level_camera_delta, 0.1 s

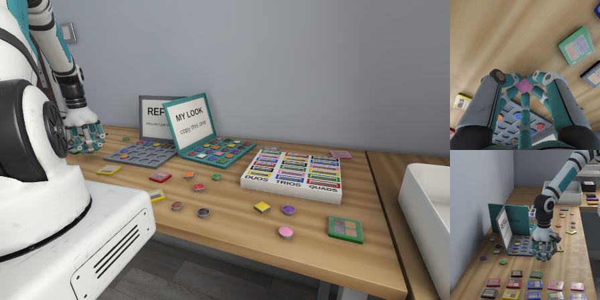R -502 296 782, 0 100 0, 58 0 81, 27, tips 0 -23 147, 19 -6 146, 12 17 146, -12 17 146, -21 -6 147. Base. Camera 333, -2 38 92, 100 4 0

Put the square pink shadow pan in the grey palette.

R554491503500491500485t500506498i495502497m497494497r504494497l507502497 B500500500
